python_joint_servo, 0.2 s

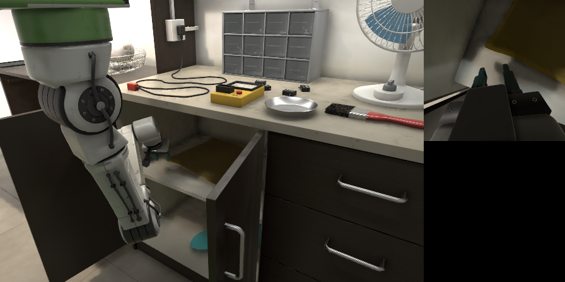R joints 7 11 -55 112 -4 -84 21, 785 276 481, 54 28 -79, 47 -88 1, 38. Torso joints 78. Camera 49 -480 1018, 75 52 -41, 56 -83 -2
arm.servo_j([0.127, 0.199, -0.963, 1.961, -0.073, -1.464, 0.365])
arm.gripper.move(0.038)
torso.move(0.078)

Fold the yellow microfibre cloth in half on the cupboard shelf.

arm.servo_j([0.074, 0.329, -0.952, 1.839, 0.038, -1.407, 0.389])
